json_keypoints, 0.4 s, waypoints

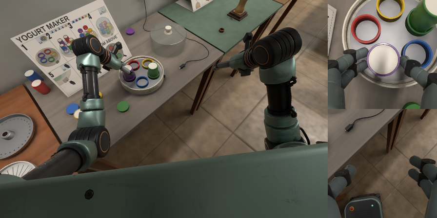R 491 -310 207, 54 -6 -84, -11 -99 0, 86, tips 0 -52 146, 12 51 147, -12 51 147. L 638 112 96, 34 -37 -86, -73 -68 0, 49, tips 0 35 145, 12 -30 147, -12 -31 147. Base. Camera 117 -9 638, 46 -6 -89, -12 -99 0
{"right": {"points": [427.1, -303.2, 307.9, 496.9, -257.4, 206.8, 485.6, -362.7, 206.7], "thumb": [0.0, -52.2, 145.6], "index": [11.5, 50.8, 146.8], "middle": [-11.5, 51.0, 146.8]}, "left": {"points": [596.9, 156.2, 199.6, 612.8, 88.6, 95.9, 663.1, 135.1, 95.9], "thumb": [0.0, 35.4, 145.5], "index": [11.5, -29.5, 146.5], "middle": [-11.5, -30.8, 146.7]}, "base": [0.0, 0.0, 0.000]}

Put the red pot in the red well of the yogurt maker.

{"right": {"points": [427.7, -302.5, 307.4, 497.7, -256.5, 206.3, 486.3, -362.2, 206.3], "thumb": [0.0, -52.6, 145.4], "index": [11.5, 50.9, 146.7], "middle": [-11.5, 51.3, 146.7]}, "left": {"points": [588.0, 166.5, 219.9, 590.5, 86.7, 115.8, 667.9, 159.3, 116.0], "thumb": [0.0, 52.1, 145.6], "index": [11.5, -50.9, 146.5], "middle": [-11.5, -50.8, 146.7]}, "base": [0.2, -0.3, 0.000]}
